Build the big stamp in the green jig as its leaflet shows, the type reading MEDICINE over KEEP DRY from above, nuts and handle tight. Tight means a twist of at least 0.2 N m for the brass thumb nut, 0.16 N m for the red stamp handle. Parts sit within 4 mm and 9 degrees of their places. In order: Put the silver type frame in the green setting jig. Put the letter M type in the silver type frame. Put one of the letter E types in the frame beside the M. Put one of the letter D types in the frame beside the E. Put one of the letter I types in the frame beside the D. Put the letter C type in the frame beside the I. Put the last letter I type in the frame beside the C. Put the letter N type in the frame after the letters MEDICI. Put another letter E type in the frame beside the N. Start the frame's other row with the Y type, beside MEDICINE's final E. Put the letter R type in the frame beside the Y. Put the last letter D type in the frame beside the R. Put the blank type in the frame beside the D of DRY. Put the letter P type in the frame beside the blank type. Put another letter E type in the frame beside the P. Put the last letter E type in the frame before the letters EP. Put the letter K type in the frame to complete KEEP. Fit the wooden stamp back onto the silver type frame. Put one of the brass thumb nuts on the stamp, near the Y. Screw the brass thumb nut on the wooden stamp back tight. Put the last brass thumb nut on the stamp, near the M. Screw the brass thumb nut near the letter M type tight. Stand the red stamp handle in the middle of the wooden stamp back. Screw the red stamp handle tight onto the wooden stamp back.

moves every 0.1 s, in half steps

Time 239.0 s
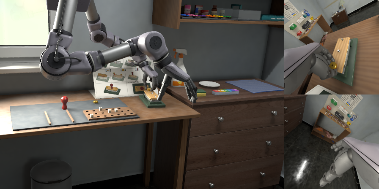C517 R535585530500600500599500514096t515488623i526605624m505606625r484606622l460602603e434555506 L520635734498600500410499544023t515472624i522433626m505434625r488458556l472460551e443551707

L499500498501404497500m500497499
L503498501501410497500i500498499
L503498498501410497500t500502500r500500502l500501501
L503498498503414498500t500501500i500501500m500501501r500501505l500501504
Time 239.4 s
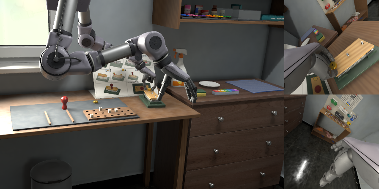C517 R535585530500600500599500514096t515488623i526605624m505606625r484606622l460602603e434555506 L520635734499600499402499478028t515474625i522431625m505431624r488458557l472461551e429558698

L503500498503412498500r500501505l501502505
L504500499503410498500r500501506l501502505
L503500501502406499500r500501505l500501505
L503500501503398501500r500501504
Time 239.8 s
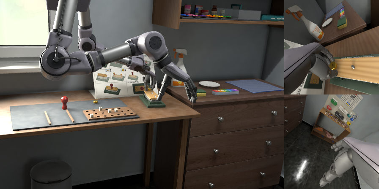C517 R535585530500600500599500514096t515488623i526605624m505606625r484606622l460602603e434555506 L520635734500600499439499421027t515475625i522432625m505433625r489460564l473463558e432563685

L503498501503396501500
L504498499503396501500r500500501l500500501
L503500501503394501500
L504498502501394502500
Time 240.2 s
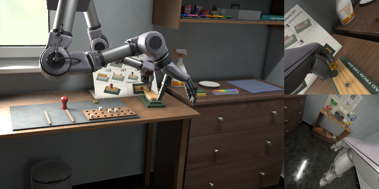C517 R535585530500600500599500514096t515488623i526605624m505606625r484606622l460602603e434555506 L520635734501600499514499401027t515475625i522432625m505433625r489460566l473462559e448563678

L503498501501394502500
L504496502502404503500
L501498502501414504500
L500496500499446503500
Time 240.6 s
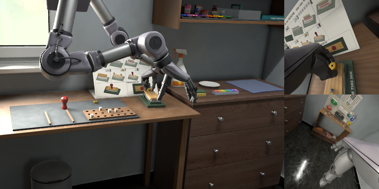C517 R536585530500600500599500514096t515488623i526605624m505606625r484606622l460602603e434555506 L521635735500600500572500431027t515475625i522432625m505433625r489460566l473462559e473552679

hold
hold
L500500500
hold
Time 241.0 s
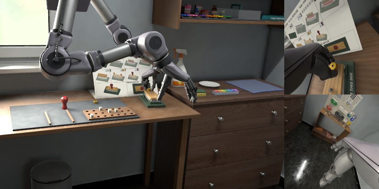C517 R535585530500600500599500514096t515488623i526605624m505606625r484606622l460602603e434555506 L521635734500600500575500434027t515475625i522432625m505433625r489460566l473462559e477550680

Lt500497500i500502500m500502500
L500500500500502500500t500494500i500505500m500505500
L500500500500508500500t500494500i500505500m500505500
L500500500500518500500t500499500i499505500m500505500
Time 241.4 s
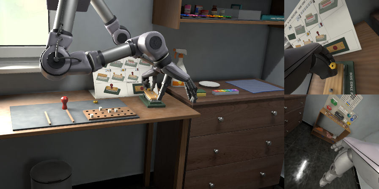C517 R535585530500600500599500514096t515488623i526605624m505606625r484606622l460602603e434555506 L521634734500600500572500430021t515472625i522436626m505436626r489460566l473462559e476550680

L500500500500532500500t501495498i500502499m500502499
L500502500500562500500t501485496i500506498m500505497r500500498l500500498
L500502500499590498500t502476492i499509497m500508496r500500497
L497500499499606498500t501475492i499511497m500510496r500500497l500500497
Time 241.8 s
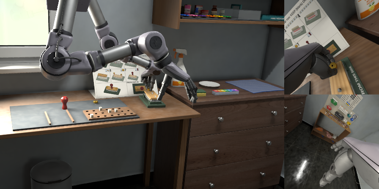C517 R535585530500600500599500514096t515488623i526605624m505606625r484606622l460602603e435555506 L521635734500600499527499404018t516470624i522436625m505436625r489460563l473462558e461559678

L497500499502610499500t501477492m500511496r500500497
L498500501502608499500i499511496r500500497l500500498
L498500501499606498500r500500497l500500498
L498500501499606498500m500511495r500499497l500500498
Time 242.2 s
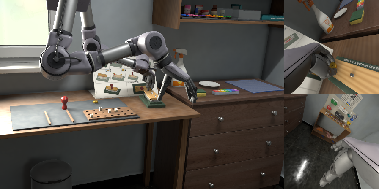C517 R535585530500600500599500514096t515488623i526605624m505606625r484606622l460602603e435555506 L521635734499600500449499414018t515469624i522437625m505436625r489460560l473462555e438564681

L498500501499604498500
L498500501499596498500r500499497l500499498
L498500504499588498500
L498500504499588498500
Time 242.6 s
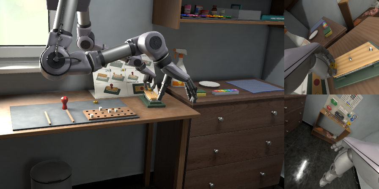C517 R535585530500600500599500514096t515488623i526605624m505606625r484606622l460602603e434555506 L520635734499600501405499468018t515469624i522437625m505436625r488459557l473462553e429560692

L499500503497586499500r500499499l500499498
L499500503497586499500
L499500503497588499500
L499500503497594499500
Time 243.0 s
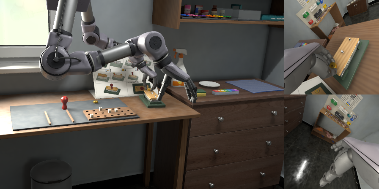C517 R535585530500600500599500514096t515488623i526605624m505606625r484606622l460602603e434555506 L520635734500600501406499534018t515469624i522437625m505436625r488458556l472461551e434554704

L499500503497588499500
L502500503498578501500
L502500503498570501500
L501498502498552501500
